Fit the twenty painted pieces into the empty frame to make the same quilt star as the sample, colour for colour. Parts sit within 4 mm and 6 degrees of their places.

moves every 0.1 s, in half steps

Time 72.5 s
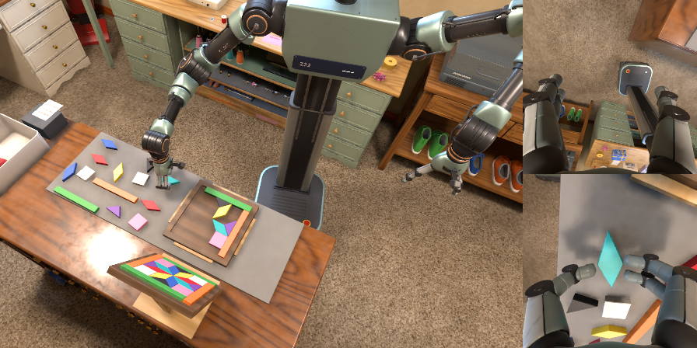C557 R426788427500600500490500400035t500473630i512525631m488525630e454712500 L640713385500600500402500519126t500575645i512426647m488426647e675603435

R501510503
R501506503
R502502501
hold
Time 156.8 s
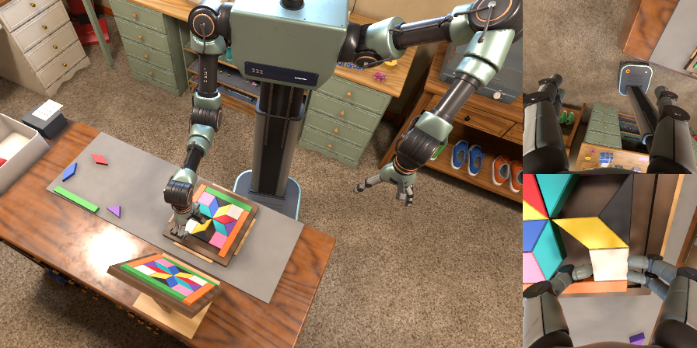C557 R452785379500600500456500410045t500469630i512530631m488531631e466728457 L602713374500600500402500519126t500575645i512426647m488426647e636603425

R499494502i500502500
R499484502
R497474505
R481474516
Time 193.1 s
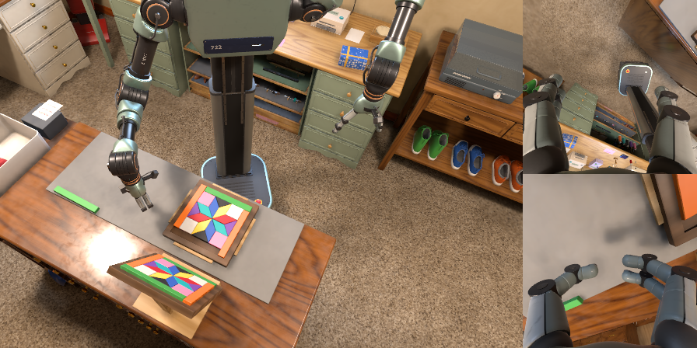C557 R411773396500600500558500418030t500476629i512523630m488523630e396722476 L593713438500600500401500485126t500575645i512426647m488426647e608603497

R362498518498568499500t500501501i500497501m500497501
R365496517500568500500t500501500i500499500m500499500
R367496516500568500500t500502500i500498500m500498500
R367500516499566502500t500499500i500499500m500499500
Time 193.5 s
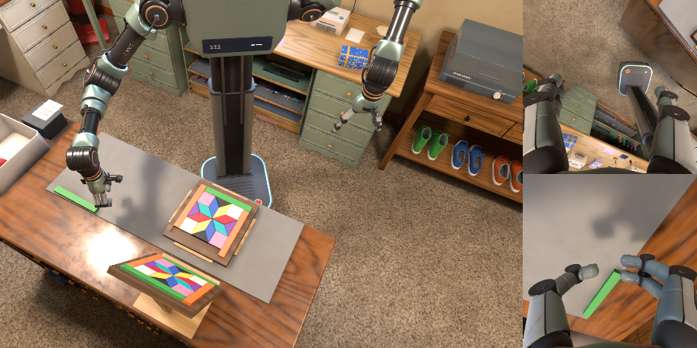C557 R377773400500600501505501400027t500477629i512521630m488521630e376708479 L592713438500600500401500485126t500575645i512426647m488426647e608603497

R362508518499566502500t500502499i500498499m500498499
R380532515500558500500t500501500i500499500m500499500
R402552514500548500500
R437548510499532502500t500500501i500501501m500501501
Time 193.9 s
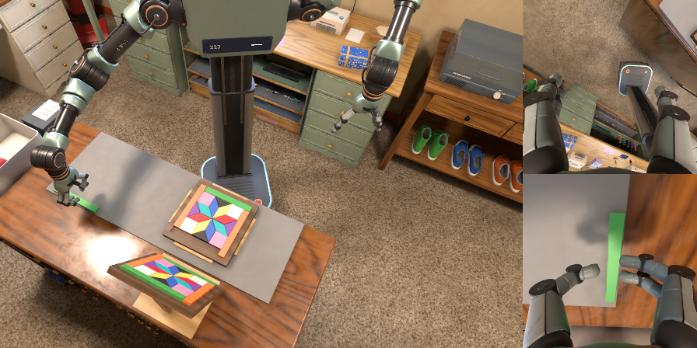C557 R350779403501600501461501408024t500478629i512520630m488520630e371702477 L592713438500600500401500485126t500575645i512426647m488426647e608603497

R471530505499516502500
R492514505
R501502503499500502500
hold
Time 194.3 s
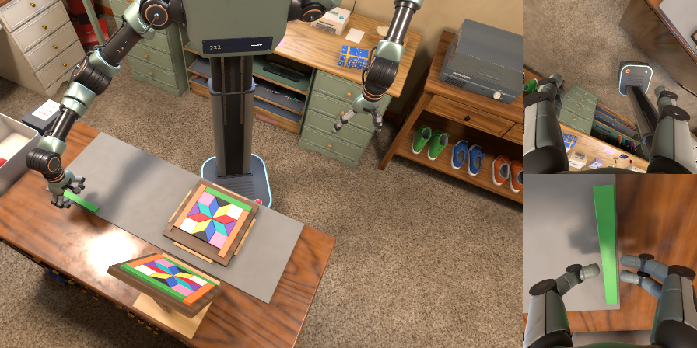C557 R346784404500600500454500411025t500478630i512521631m488521631e372703475 L592713438500600500401500485126t500575645i512426647m488426647e608603497

hold
R501510503
R502520501
R502520501
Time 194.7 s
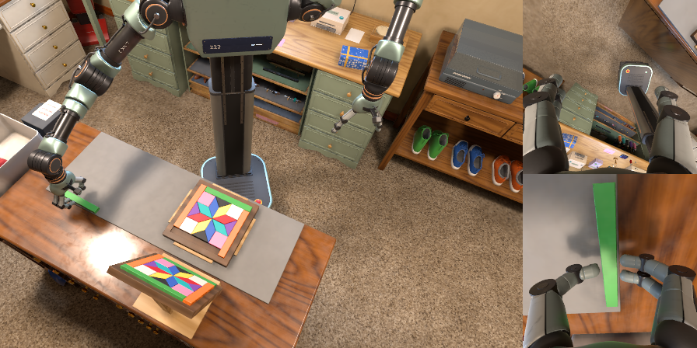C557 R346786404500600500455500411025t500478630i512521631m488521631e374704474 L592713438500600500401500485126t500575645i512426647m488426647e608603497

R502514501
R502510504
R501504503
hold
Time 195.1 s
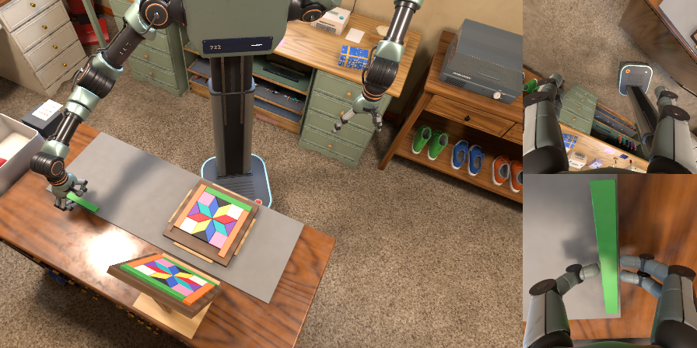C557 R346789404500600500455500411025t500478630i512521631m488521631e375705473 L592713438500600500401500485126t500575645i512426647m488426647e608603497

R501500503
hold
hold
Rt500504500i500496500m500495500
